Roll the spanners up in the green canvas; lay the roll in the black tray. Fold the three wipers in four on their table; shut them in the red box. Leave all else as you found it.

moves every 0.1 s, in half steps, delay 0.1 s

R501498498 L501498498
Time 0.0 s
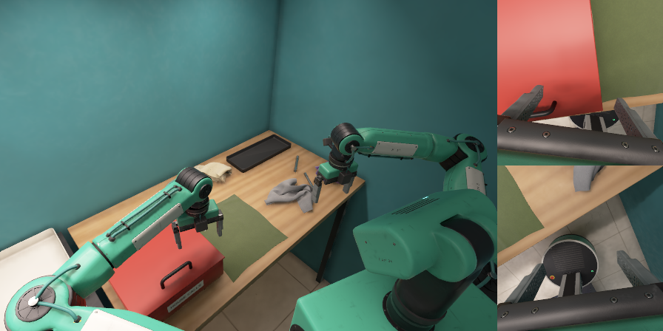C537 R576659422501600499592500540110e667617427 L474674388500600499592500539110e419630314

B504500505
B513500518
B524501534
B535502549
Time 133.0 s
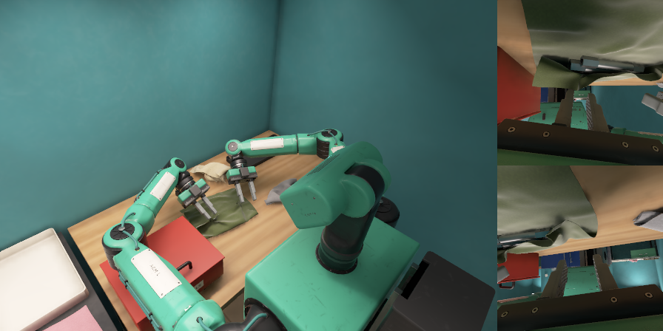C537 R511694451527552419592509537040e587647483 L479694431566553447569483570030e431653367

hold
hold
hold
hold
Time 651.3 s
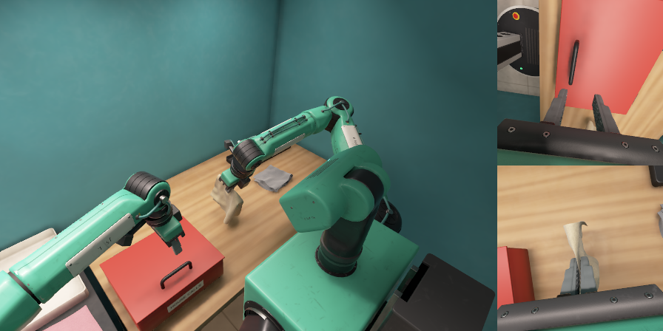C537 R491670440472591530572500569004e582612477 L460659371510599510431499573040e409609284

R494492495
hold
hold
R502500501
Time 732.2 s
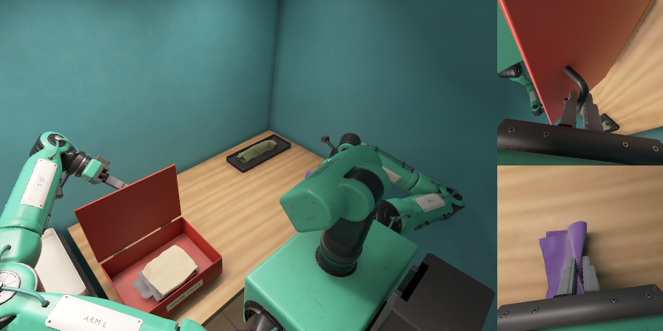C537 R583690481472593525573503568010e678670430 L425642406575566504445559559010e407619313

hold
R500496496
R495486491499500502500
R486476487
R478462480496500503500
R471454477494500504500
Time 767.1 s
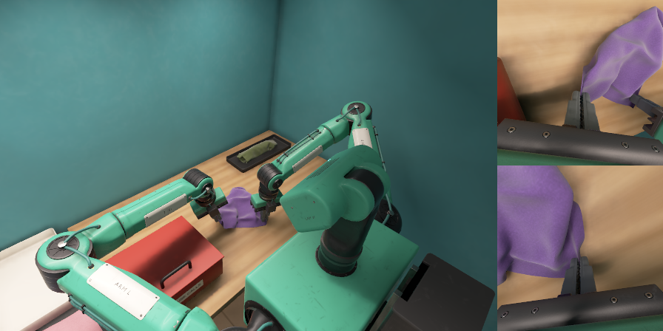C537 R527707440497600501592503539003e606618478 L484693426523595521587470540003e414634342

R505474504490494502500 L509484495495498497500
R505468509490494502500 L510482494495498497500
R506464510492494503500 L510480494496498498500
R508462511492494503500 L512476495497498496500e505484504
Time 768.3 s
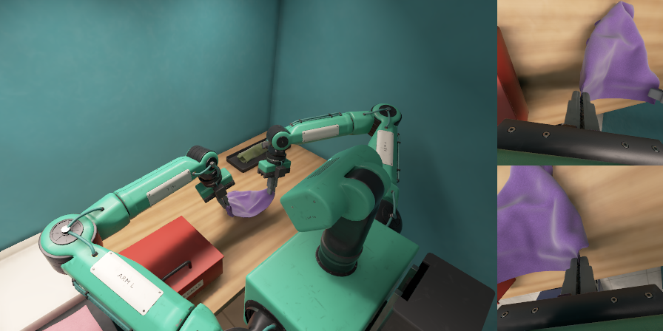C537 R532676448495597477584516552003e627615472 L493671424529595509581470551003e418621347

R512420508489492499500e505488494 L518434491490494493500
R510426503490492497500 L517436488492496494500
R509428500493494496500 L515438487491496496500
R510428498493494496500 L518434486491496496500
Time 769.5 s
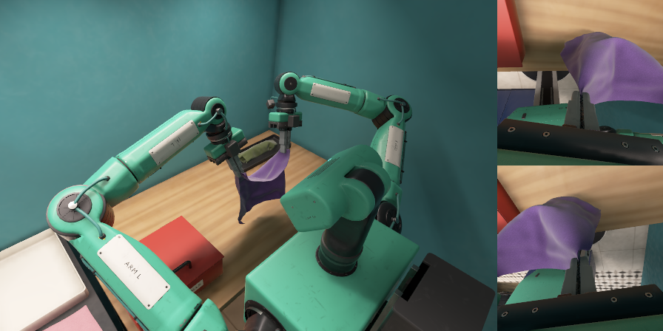C537 R539634449503591459577524560003e628607469 L504634417539592493572475564003e426606350

R519496480 L521494475
R524498474498500499500 L524498469
R526498470498500499500 L527498467499500497500
R528498469499500497500 L530500466
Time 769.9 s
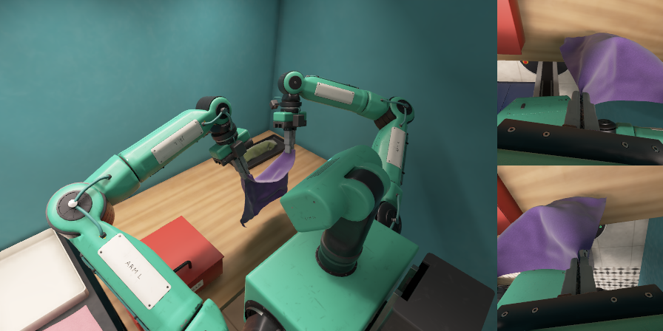C537 R544633445504591458576524560003e631608468 L508633412540591491572475565003e426604348

R528498469499500497500 L529500468
R526498470e521504493 L526498470498500499500
R524498474498500499500 L524498474
R518498478496500498500 L517498479499500497500
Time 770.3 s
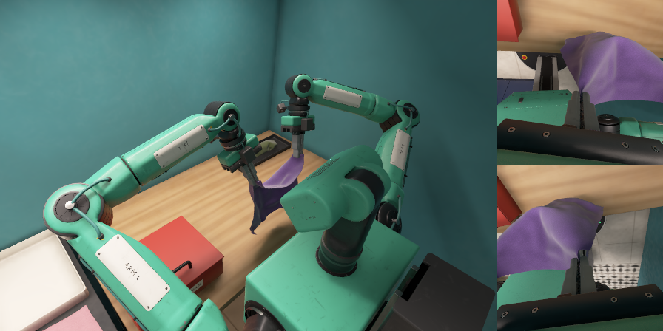C537 R550633439505590457577524560003e636610466 L514634406541591490572475565003e426603348

R512498486 L512498486499500497500
R504498491
hold
hold
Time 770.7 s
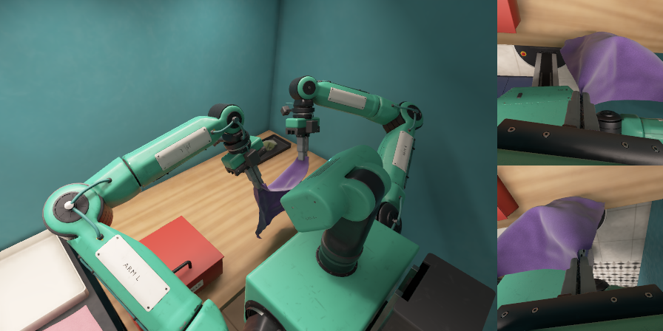C537 R552633436506590456577524559003e637611466 L516633404542590489571475565003e426604348

hold
hold
hold
hold
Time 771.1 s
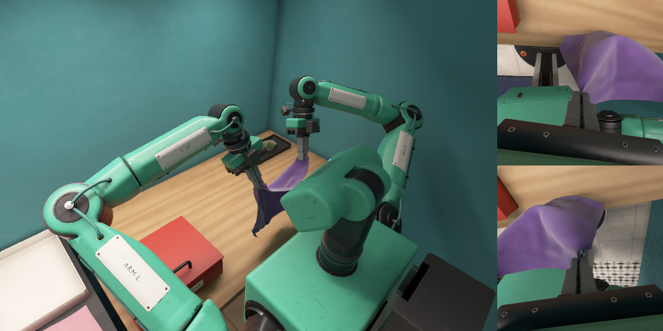C537 R552633436506590456577524559003e637611466 L516633404542590489571475565003e426604348

hold
hold
hold
hold
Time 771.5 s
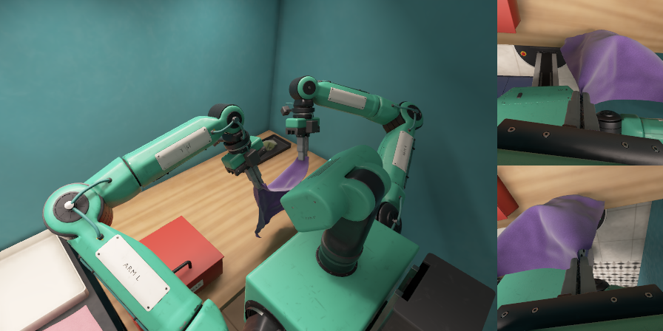C537 R552633436506590456577524559003e637611466 L516634404542590489571475565003e426604348

hold
hold
hold
hold
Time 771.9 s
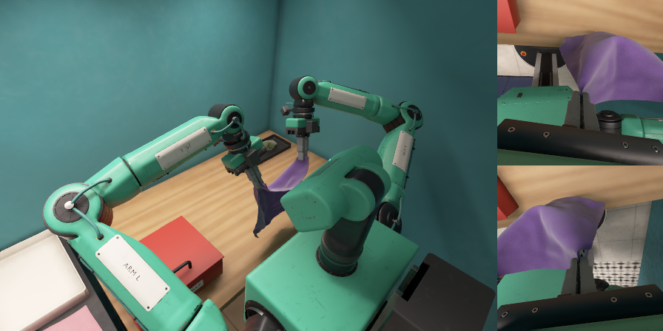C537 R552633436506590456577524559003e637611466 L516633404542590489571475565003e426604348

hold
hold
hold
hold
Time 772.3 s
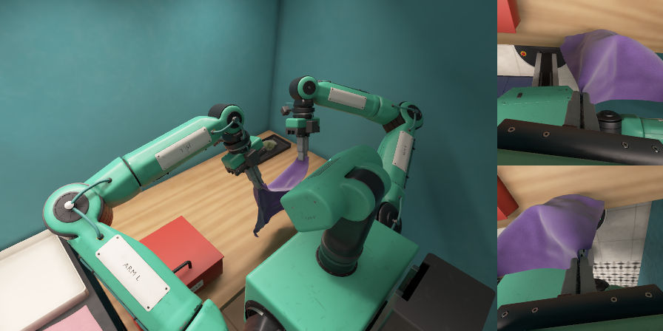C537 R552633436506590456577524559003e637611466 L516633404542590489571475565003e426604348

hold
hold
hold
hold
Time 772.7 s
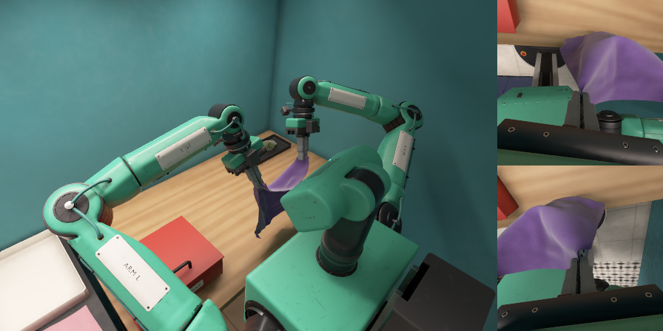C537 R552633436506590456577524559003e637611466 L516633404542590489571475565003e426604348

hold
hold
hold
hold
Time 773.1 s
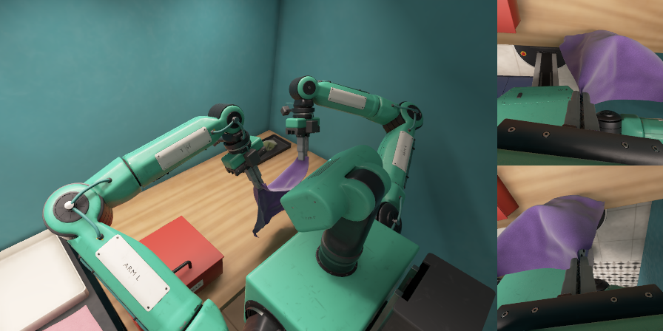C537 R552633436506590456577524559003e637611466 L516633404542590489571475565003e426604348

R493506505 L491506505e498502499
R483514516 L480514513
R473522527 L471524523
R468530533 L464530529
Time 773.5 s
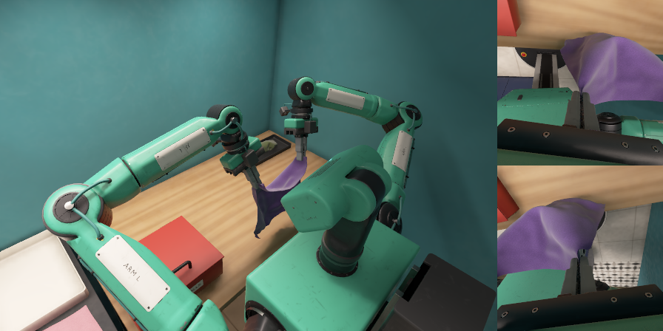C537 R550635438506589456577524559003e636611467 L515635405542590489571475565003e426604348

R466536537504500502500 L462536532503498504500
R466538537506500505500e480500508 L462538532505498507500
R467540535507500508500 L464540533507500508500
R465542534509500509500 L464544533508500506500e494518504
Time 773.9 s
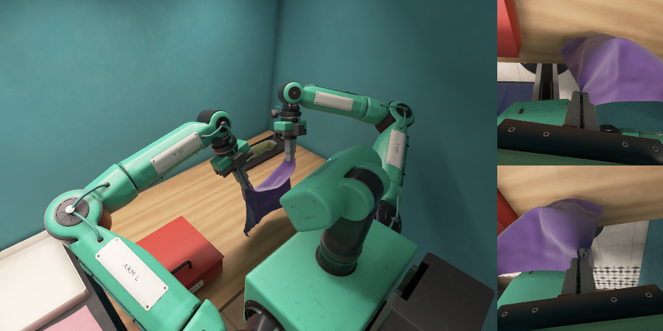C537 R542644448504590458576525560003e631612469 L506644414539591491572475565003e424611349

R466544532510500507500 L464544532508500506500
R468542529508500506500 L466542528507500508500
R471540528508500506500 L469540527507500508500
R473540527507500508500 L472540526508498506500
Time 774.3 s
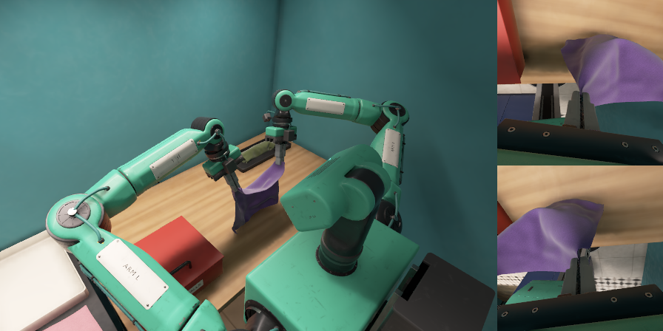C537 R535653455500593463575525561003e627613472 L499654421535594496573475563003e423614350

R472542526507500508500 L472542526508498506500
R471542528508500506500 L471542528507500508500
R468542529508500506500 L470544530507500508500
R467544531509500509500e480506508 L467544531507500508500e499516506
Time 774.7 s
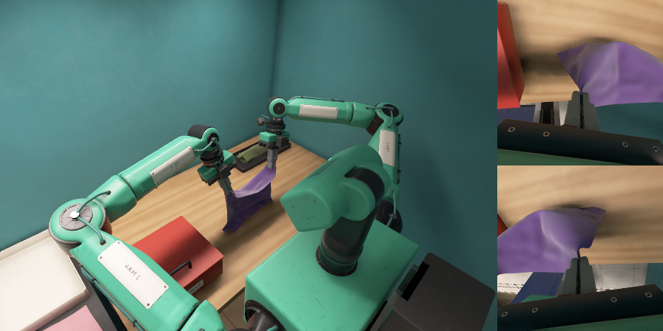C537 R529663462495595468574525563003e623616474 L492663428530595501574476562003e422619351

R467546531509500509500e480506508 L467546531507500508500e501516507
R469544532509500509500e478508509 L467546531509500509500e499520506
R470544530509500509500 L468544529510500507500e499520506
R468540529509500509500 L470540530510498507500
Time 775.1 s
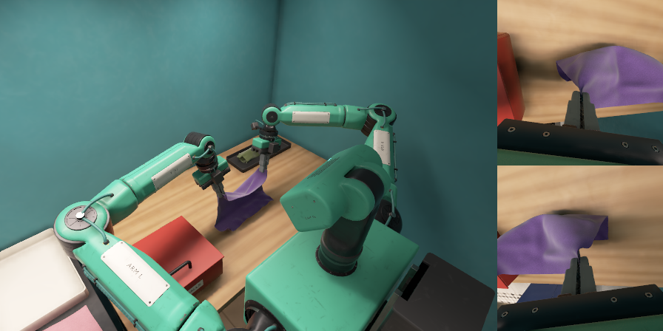C537 R522673469490596473572526564003e620618475 L485673435525597506576476561003e422622352

R471536528508500506500 L471538528507498508500
R471534528508500506500 L471536528507500508500
R470534530507500508500 L469534527507500508500
R468532529507500508500e474506507 L468532529508500506500
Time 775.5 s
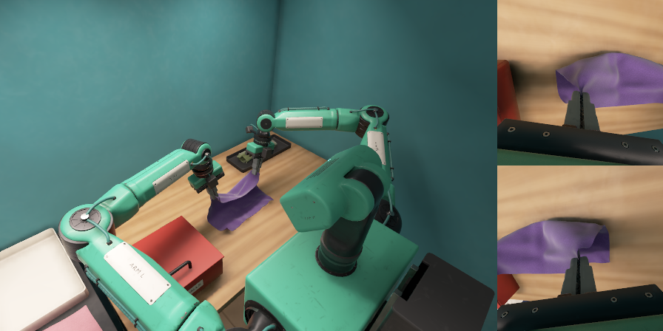C537 R515682476485597479571526566003e615620477 L479682442520597512577477560003e422626354

R472528526508500506500 L472528526508500506500
R476524522508500506500 L473524523507500508500
R483518516507500508500 L481518515507500508500
R488508510505500507500 L488510510506500505500
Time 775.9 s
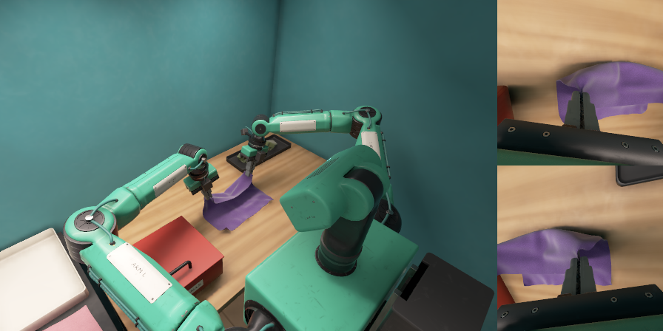C537 R510688482480597484570526567003e612622478 L473688448515597517578478558003e422628355

R494502504505500504500
L498498499
L499498497
hold
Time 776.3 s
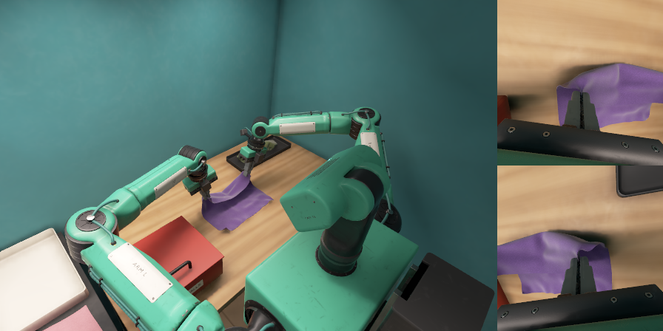C537 R509689483478596486569526567003e612622478 L472689449514597519579478558003e422629355

hold
R505496494501500498500 L505496494499498502500
R510494489500500496500 L510496489497498501500
R514492485500500496500 L514494485496498500500
R518492482500500496500 L518492482496498500500
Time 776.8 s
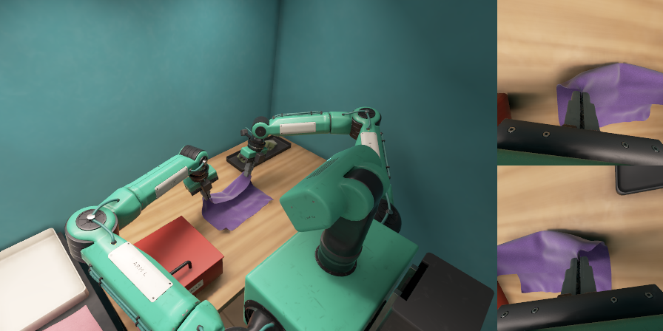C537 R510689482479597486570525567003e613622478 L473689448513598518578479559003e423628356

R520492481500500496500 L522492482496498500500
R521494479500500496500 L523494480496498500500
R521498479500500496500 L521498479496500500500
R519502480501500494500e504490497 L520502481494500499500
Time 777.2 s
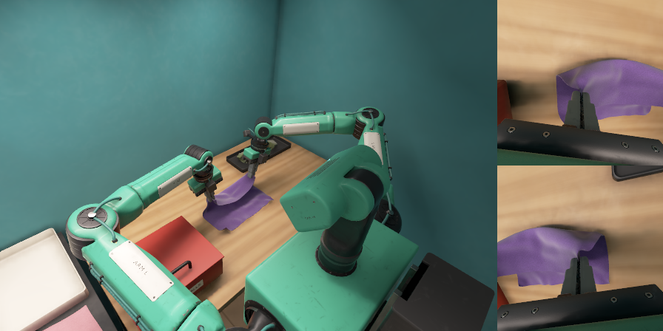C537 R514688479482597486571523567003e616622477 L478688445513598515577481561003e423626356

R519506480501500494500e501492498 L520508481494498499500
R519510480501500494500 L519512480495498502500
R520512483501500494500 L518512482495498502500
R518512482503500495500 L518512482495498502500
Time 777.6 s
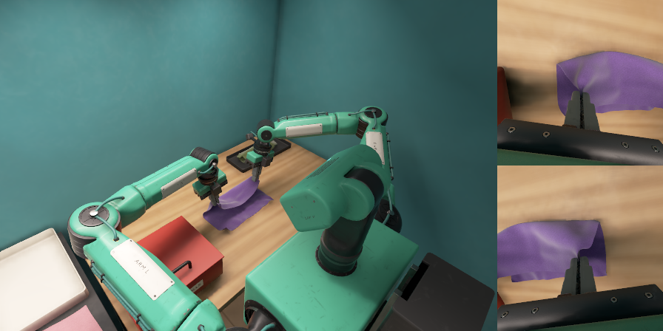C537 R518690475487598486572519567003e617621477 L482690441512599510577484562003e424626357

R516516481502500496500 L518516482496498500500
R516520481500500496500 L517520484496500500500
R517522484500500496500 L515522483
R514520485502498496500 L514522485497500501500
